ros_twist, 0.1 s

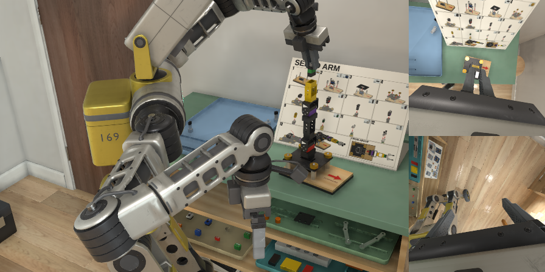R 219 -409 249, 0 0 -100, 0 -100 0, 110. L 486 162 363, 27 25 -93, 68 -73 0, 12. Base. Camera 94 -1193 876, 5 88 -46, 99 -9 -6

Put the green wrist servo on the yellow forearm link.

right_twist: {linear: {x: 0.000, y: 0.000, z: 0.000}, angular: {x: 0.00, y: 0.00, z: 0.00}}
right_gripper: {position: 0.110}
left_twist: {linear: {x: -0.005, y: -0.001, z: -0.021}, angular: {x: 0.00, y: -0.04, z: 0.00}}
left_gripper: {position: 0.000}
cmd_vel: {linear: {x: 0.000, y: 0.000}, angular: {z: 0.00}}
